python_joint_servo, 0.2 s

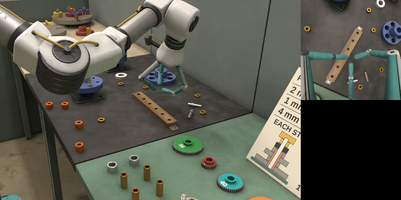R joints 46 41 -39 88 77 -95 29, 606 -247 60, -3 38 -92, 100 4 -2, 22, tips 0 -17 168, 15 9 168, -15 9 168. Torso joints 437. Base. Camera 101 -1110 524, 44 79 -44, 88 -48 1
arm.servo_j([0.805, 0.713, -0.676, 1.532, 1.340, -1.660, 0.510])
arm.gripper.move(0.022)
arm.move_thumb(0.000, -0.017, 0.168)
arm.move_index(0.015, 0.009, 0.168)
arm.move_middle(-0.015, 0.009, 0.168)
torso.move(0.437)
base.move(0.000, 0.000, 0.000)

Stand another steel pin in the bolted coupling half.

arm.servo_j([0.938, 0.659, -0.836, 1.367, 1.176, -1.664, 0.080])
arm.move_index(0.015, 0.009, 0.167)
